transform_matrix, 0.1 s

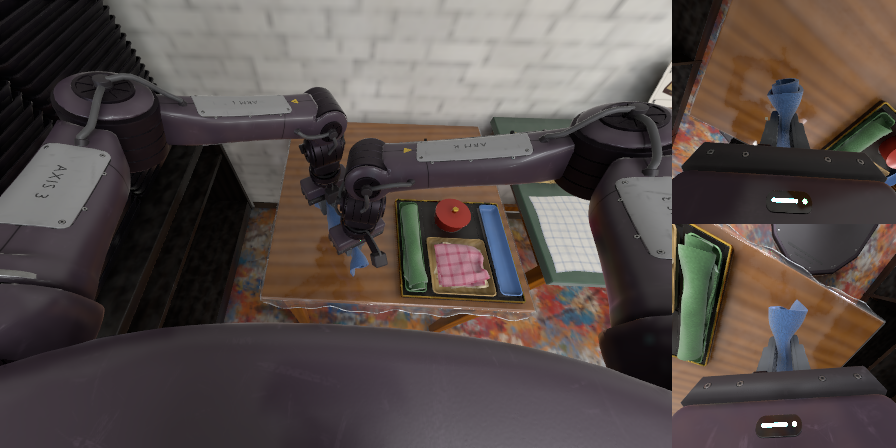R 394 -24 839, 4 3 -100, -52 86 0, 17. L 508 45 838, -4 -2 -100, 51 -86 0, 14. Base. Head 3 60. Camera 123 3 1432, 49 3 -87, 5 -100 0
right matrix: -0.855 -0.517 0.043 0.394 -0.516 0.856 0.027 -0.024 -0.051 0.001 -0.999 0.839; gripper: 0.017
left matrix: 0.858 0.512 -0.038 0.508 0.511 -0.859 -0.021 0.045 -0.043 -0.001 -0.999 0.838; gripper: 0.014
base: 0.000 0.000 0.000
head: 0.051 1.048

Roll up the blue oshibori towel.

right matrix: -0.907 -0.417 0.050 0.396 -0.417 0.909 0.021 -0.026 -0.054 -0.001 -0.999 0.840; gripper: 0.014
left matrix: 0.911 0.410 -0.041 0.517 0.410 -0.912 -0.016 0.030 -0.044 -0.002 -0.999 0.840; gripper: 0.012
